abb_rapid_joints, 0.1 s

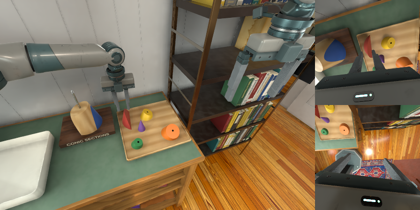R joints 121 63 -91 122 -64 105 -118, 465 -338 310, 0 -1 -100, 0 -100 1, 128. L joints 101 20 -105 85 100 -80 68, 686 77 104, 0 1 -100, 10 -99 -1, 34. Torso joints 624. Base. Camera 165 -13 577, 73 -10 -67, -14 -99 0
T_ROB_R: MoveAbsJ [121.3,63.1,-90.6,122.1,-64.3,104.8,-117.6], vmax, fine, tool0;
T_ROB_R: g_MoveTo 128.0;
T_ROB_L: MoveAbsJ [100.7,20.1,-104.9,84.9,99.9,-79.6,68.5], vmax, fine, tool0;
T_ROB_L: g_MoveTo 34.4;
Set_torso [623.5];
Set_base [0.0,0.0,0.0];

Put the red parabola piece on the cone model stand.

T_ROB_L: MoveAbsJ [98.7,20.0,-106.9,84.9,98.5,-76.2,68.6], vmax, fine, tool0;
T_ROB_L: g_MoveTo 32.2;
Set_base [0.0,-0.1,0.0];
